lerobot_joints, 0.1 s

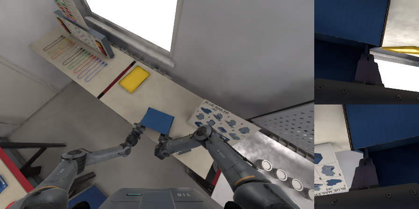R joints 42 3 -136 74 -7 -101 159, 339 -96 112, 84 -35 -42, 40 92 3, 2. L joints 19 31 -97 74 48 -14 55, 422 114 111, 84 -34 -43, 36 93 -3, 2. Torso joints 747. Base. Head 0 69. Camera 216 0 1004, 36 0 -93, 0 -100 0
{"right_j1.pos": 42.3, "right_j2.pos": 3.4, "right_j3.pos": -135.7, "right_j4.pos": 73.9, "right_j5.pos": -7.5, "right_j6.pos": -100.7, "right_j7.pos": 159.4, "right_grip.pos": 2, "left_j1.pos": 19.4, "left_j2.pos": 30.7, "left_j3.pos": -96.6, "left_j4.pos": 73.5, "left_j5.pos": 47.6, "left_j6.pos": -13.9, "left_j7.pos": 54.9, "left_grip.pos": 2, "t1.pos": 747.0, "forward.pos": 0.0, "left.pos": 0.0, "turn_left.pos": 0.0, "pan.pos": 0.0, "tilt.pos": 68.8}

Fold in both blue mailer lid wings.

{"right_j1.pos": 42.3, "right_j2.pos": 3.4, "right_j3.pos": -135.7, "right_j4.pos": 73.9, "right_j5.pos": -7.5, "right_j6.pos": -100.7, "right_j7.pos": 159.4, "right_grip.pos": 28, "left_j1.pos": 19.5, "left_j2.pos": 30.8, "left_j3.pos": -96.5, "left_j4.pos": 73.7, "left_j5.pos": 47.0, "left_j6.pos": -14.3, "left_j7.pos": 55.1, "left_grip.pos": 28, "t1.pos": 746.9, "forward.pos": 0.0, "left.pos": 0.0, "turn_left.pos": 0.0, "pan.pos": 0.0, "tilt.pos": 68.8}
